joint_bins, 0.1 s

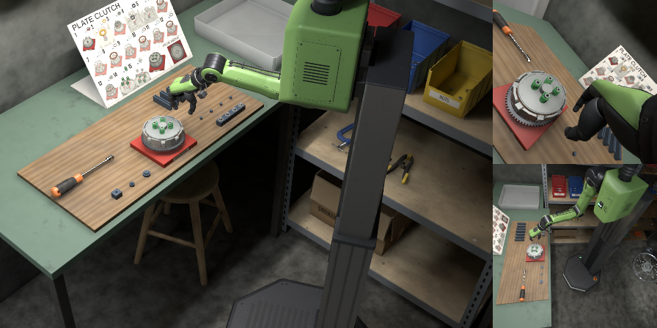R joints -3 13 103 -63 11, 476 -264 967, 1 -12 -99, 99 -14 3, 21, tips 15 21 125, 15 72 126, 6 44 74, -10 40 66. Torso joints 929. Base. Camera -66 1321 2317, 15 -71 -69, -97 -24 4

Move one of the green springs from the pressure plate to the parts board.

136 123 125 123 119 34 128 128 128 128 128 128 128 128 128 128 128 128 128 128 128 128
